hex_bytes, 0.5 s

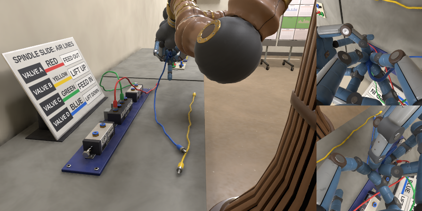R 49 214 1015, -4 64 -77, -100 -1 5, 0, tips 0 -9 162, 114 0 177, 0 9 163, -114 0 178. L 48 187 996, -7 76 65, 67 51 -53, 10, tips 0 16 178, 15 1 179, 0 -14 178, -14 0 179. Base. Camera 414, 0 38 93, 100 0 0

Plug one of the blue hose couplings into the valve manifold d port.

800800800800800800FFF8008008008008008008017FA7F4800800800800800800800800800FFF8007417667088026F97FC8FB7088F88026FC800800800
